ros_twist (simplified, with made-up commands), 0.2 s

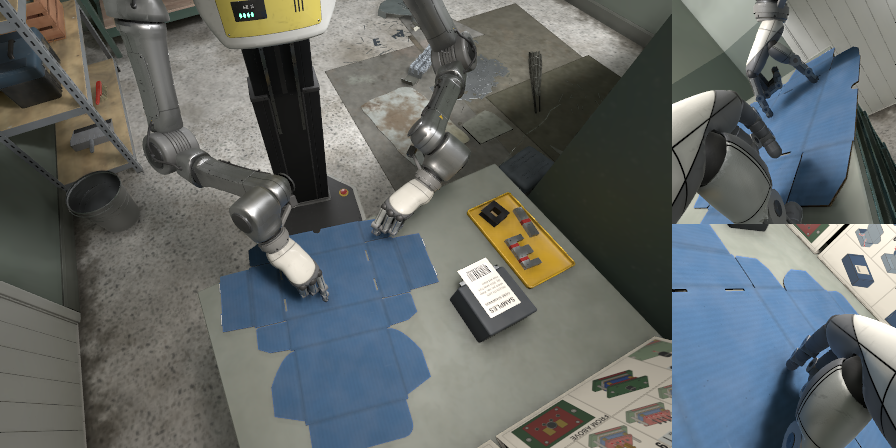R 594 -45 15, 2 1 -100, 85 53 2, 71, tips 9 -11 132, 16 106 136, 7 47 80, -11 44 71. L 504 171 26, 16 -30 -94, -46 82 -34, 30, tips 14 -18 122, 16 -83 124, 7 -47 80, -11 -44 71. Base. Camera 896 -21 766, -51 9 -86, 22 97 -3

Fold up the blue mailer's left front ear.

right_twist: {linear: {x: 0.000, y: 0.000, z: 0.000}, angular: {x: 0.00, y: 0.00, z: 0.00}}
right_gripper: {position: 0.056}
right_thumb: {thumb_x: 0.000, thumb_y: 0.000, thumb_z: 0.000}
right_index: {index_x: 0.001, index_y: -0.013, index_z: 0.003}
right_middle: {middle_x: 0.000, middle_y: 0.000, middle_z: 0.000}
right_ring: {ring_x: 0.000, ring_y: 0.000, ring_z: 0.000}
left_twist: {linear: {x: 0.000, y: 0.000, z: 0.000}, angular: {x: 0.00, y: 0.00, z: 0.00}}
left_gripper: {position: 0.030}
left_thumb: {thumb_x: 0.000, thumb_y: 0.000, thumb_z: 0.000}
left_index: {index_x: 0.000, index_y: 0.000, index_z: 0.000}
left_middle: {middle_x: 0.000, middle_y: 0.000, middle_z: 0.000}
left_ring: {ring_x: 0.000, ring_y: 0.000, ring_z: 0.000}
cmd_vel: {linear: {x: 0.000, y: 0.000}, angular: {z: 0.00}}
